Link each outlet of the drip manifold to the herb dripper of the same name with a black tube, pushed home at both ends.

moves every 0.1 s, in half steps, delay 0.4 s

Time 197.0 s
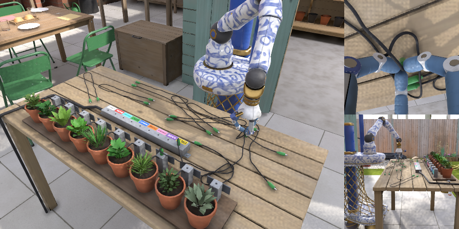C536 R576672458500600500496500600005t500491633i510505633m490505633e594549511

Rt500505496i492494494m508495495
Rt500504497i493495496m507496496
R500496500t500503498i495497497m504498497
R498490501t500502499
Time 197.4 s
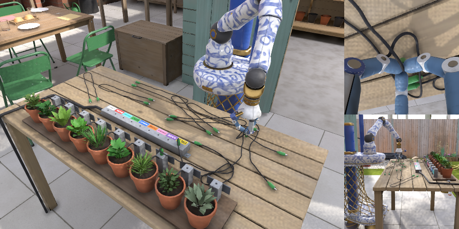C536 R576672458500600500496500600005t500493633i509506633m489506633e594549511

R497480500
R498466497
R498456494m504498497
R496450491
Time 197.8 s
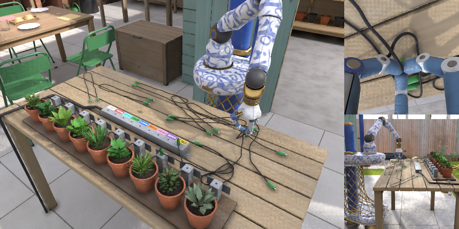C536 R576672458500600500496500600002t500494632i508505633m490505633e594548511

R496458491t500503498i494496497
R498480497
hold
hold
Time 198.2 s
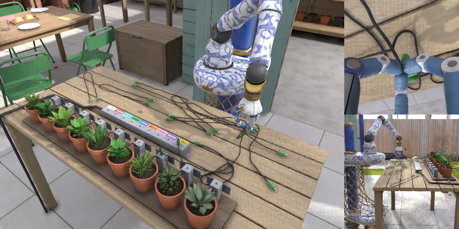C536 R576665458500600500496500600002t500494632i508505633m491505633e594545514

Ri494496496m505498497
hold
R497492500t500504498
R492478499i493496496
